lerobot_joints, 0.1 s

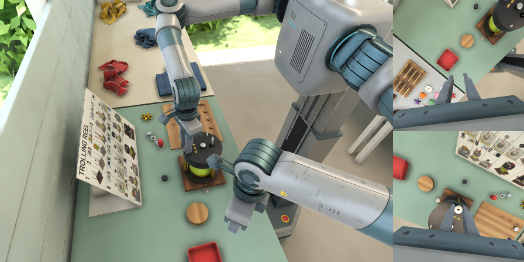R joints 86 3 -104 96 -95 77 77, 514 101 175, 0 0 -100, 29 -96 0, 23. L joints 110 76 -118 124 89 -80 8, 453 431 265, 0 0 -100, -63 -77 0, 31. Torso joints 863. Base. Camera 626 639 874, -18 -65 -74, -97 23 3
{"right_j1.pos": 86.3, "right_j2.pos": 2.9, "right_j3.pos": -103.8, "right_j4.pos": 95.6, "right_j5.pos": -95.5, "right_j6.pos": 76.6, "right_j7.pos": 77.1, "right_grip.pos": 18, "left_j1.pos": 110.0, "left_j2.pos": 76.1, "left_j3.pos": -117.9, "left_j4.pos": 124.3, "left_j5.pos": 89.0, "left_j6.pos": -80.4, "left_j7.pos": 7.7, "left_grip.pos": 24, "t1.pos": 863.2, "forward.pos": 0.0, "left.pos": 0.0, "turn_left.pos": 0.0}

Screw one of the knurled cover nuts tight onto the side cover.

{"right_j1.pos": 85.2, "right_j2.pos": 3.2, "right_j3.pos": -102.4, "right_j4.pos": 95.9, "right_j5.pos": -96.9, "right_j6.pos": 78.1, "right_j7.pos": 115.3, "right_grip.pos": 14, "left_j1.pos": 110.0, "left_j2.pos": 76.1, "left_j3.pos": -117.9, "left_j4.pos": 124.3, "left_j5.pos": 89.0, "left_j6.pos": -80.4, "left_j7.pos": 7.8, "left_grip.pos": 24, "t1.pos": 863.4, "forward.pos": 0.0, "left.pos": 0.0, "turn_left.pos": 0.0}
